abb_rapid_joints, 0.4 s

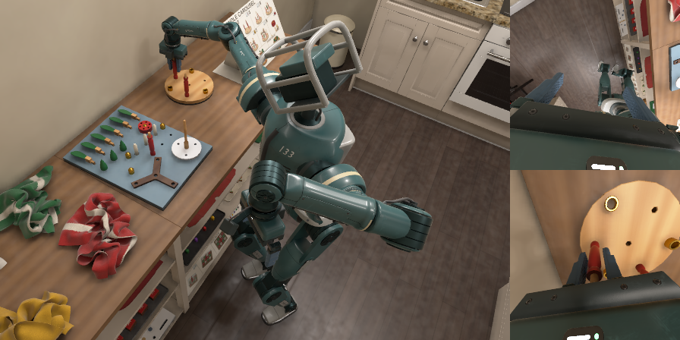R joints 52 99 -78 48 -68 75 82, 190 -784 83, 0 0 -100, -70 71 0, 29. L joints -5 133 38 98 -41 106 -147, 333 303 449, 0 0 -100, 0 -100 0, 110. Torso joints 427. Base. Camera 581 668 1232, -32 -54 -78, -90 43 8
T_ROB_R: MoveAbsJ [52.2,98.7,-78.5,47.7,-68.0,74.7,82.2], vmax, fine, tool0;
T_ROB_R: g_MoveTo 29.1;
T_ROB_L: MoveAbsJ [-5.4,133.3,37.9,98.2,-40.8,105.7,-147.3], vmax, fine, tool0;
T_ROB_L: g_MoveTo 110.0;
Set_torso [426.7];
Set_base [0.0,0.0,0.0];

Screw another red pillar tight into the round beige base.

T_ROB_R: MoveAbsJ [51.9,98.6,-78.1,47.2,-67.8,74.9,44.5], vmax, fine, tool0;
Set_base [-0.1,0.0,0.0];
